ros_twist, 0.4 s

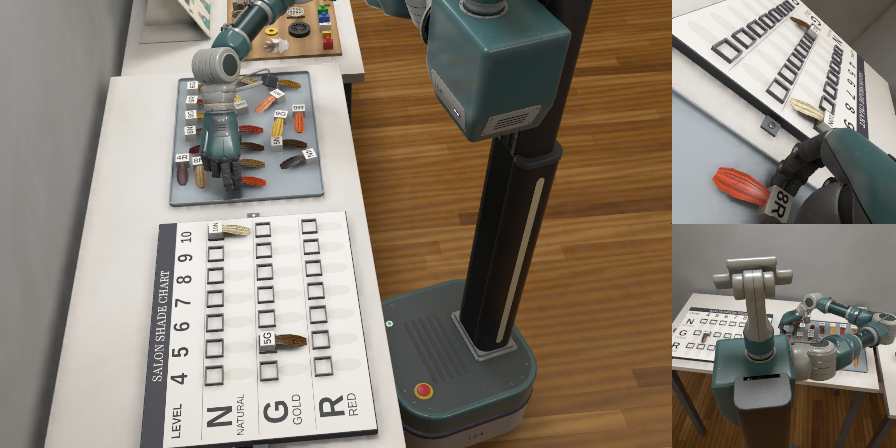R 486 -139 27, 0 0 -100, 26 97 0, 24, tips 15 28 124, 23 67 125, 6 67 125, -9 41 64, -21 39 58. Base. Camera 669 978 1070, -23 -65 -73, -94 34 0

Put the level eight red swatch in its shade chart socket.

twist: {linear: {x: -0.014, y: 0.056, z: 0.099}, angular: {x: 0.00, y: 0.00, z: 0.00}}
gripper: {position: 0.009}
thumb: {thumb_x: 0.000, thumb_y: 0.000, thumb_z: 0.000}
index: {index_x: 0.000, index_y: 0.000, index_z: 0.000}
middle: {middle_x: 0.000, middle_y: 0.000, middle_z: 0.000}
ring: {ring_x: -0.002, ring_y: 0.000, ring_z: -0.010}
little: {little_x: 0.000, little_y: 0.002, little_z: -0.006}
cmd_vel: {linear: {x: 0.000, y: 0.000}, angular: {z: 0.000}}
